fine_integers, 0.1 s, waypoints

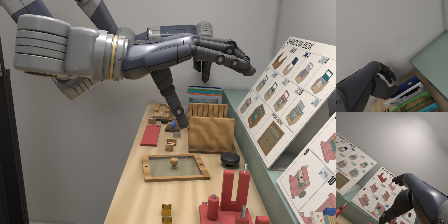R 528 -403 293, 70 12 -71, 70 12 71, 96, tips 15 -12 123, 21 106 124, 4 106 125, -13 107 122, -28 104 102. L 582 440 142, 1 10 -99, -8 -99 -10, 12, tips 15 -33 125, 24 -60 125, 6 -60 125, -10 -40 66, -21 -39 60. Base. Camera 484 -836 406, -4 95 -31, 100 6 3
52759,-40343,29310,16193,19318,8022,9600,1496,-1205,12306,2110,10567,12423,396,10635,12532,-1253,10671,12162,-2814,10437,10222,58157,43960,14191,-30341,1256,-92,1165,1520,-3330,12461,2363,-6022,12528,583,-5969,12550,-991,-4012,6647,-2129,-3903,5983,0,0,0

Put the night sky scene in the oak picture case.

52748,-40376,29346,16198,19318,8022,9600,1492,-1200,12307,2112,10562,12425,393,10631,12533,-1256,10666,12164,-2816,10434,10224,58219,43960,11174,-30369,1368,-32,1165,1513,-3289,12459,2390,-6064,12550,581,-5986,12558,-978,-4023,6589,-2150,-3857,5922,28,-34,7
